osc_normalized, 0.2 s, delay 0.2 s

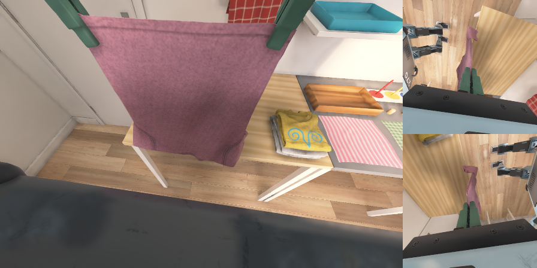R 406 -62 450, 8 18 -98, -100 -1 -8, 3. L 404 223 437, 7 -17 -98, 100 3 7, 3. Base. Head 8 55. Camera 169 10 535, 57 8 -82, 14 -99 0

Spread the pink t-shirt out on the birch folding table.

[-0.014, -0.033, -0.121, -0.001, 0.011, 0.026, 1.00, -0.050, -0.036, -0.123, 0.000, 0.013, 0.028, 0.99, 0.000, 0.000, 0.000, 0.000, 0.000]
